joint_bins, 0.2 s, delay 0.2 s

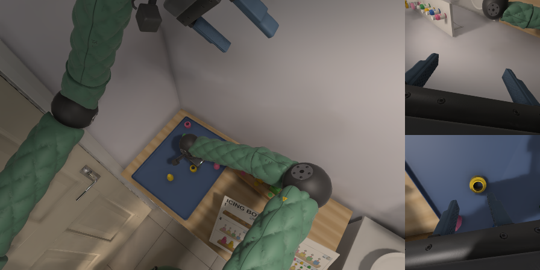R joints 88 30 -121 98 -98 59 -80, 743 -100 90, 0 0 -100, 49 87 0, 49. L joints 91 -6 -35 86 -95 97 -115, 658 -282 912, 0 -75 -67, 42 61 -68, 110. Torso joints 916. Base. Camera 335 -315 1169, 46 17 -87, 25 -97 -6

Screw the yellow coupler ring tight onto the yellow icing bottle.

126 127 127 127 125 126 129 113 128 128 128 128 128 128 128 255 128 128 128 128
